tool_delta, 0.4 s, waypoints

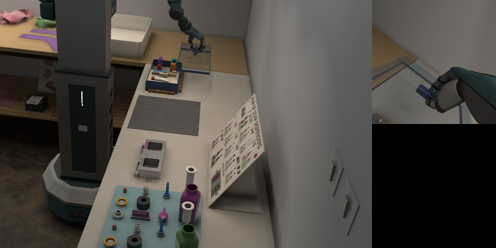R 132 839 2210, 2 99 14, 100 -1 -7, 11, tips 15 35 124, 21 61 125, 5 61 125. Base. Camera 1026, 5 51 86, 100 -10 0

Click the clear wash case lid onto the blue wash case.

R470366509499500501489t502516494i500490497m500493497 B500500500
